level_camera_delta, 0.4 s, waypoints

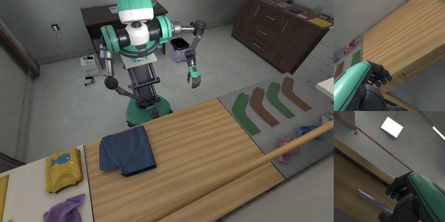R -64 1011 697, 40 35 -85, 14 -94 -32, 37, tips 15 21 125, 21 73 126, 4 73 126, -12 73 121, -27 75 110. L 191 832 894, -6 99 -10, -41 7 91, 56, tips 15 -11 124, 21 -82 126, 4 -82 125, -12 -82 122, -28 -85 109. Base. Camera 1738, 1 80 61, 100 -1 0

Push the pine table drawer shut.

R497498504500500500499t500500500i500500500m500500500r500500500l500500500 L500500500500500500501t500501500i500500500m500499501r500499501l500500500 B500500500
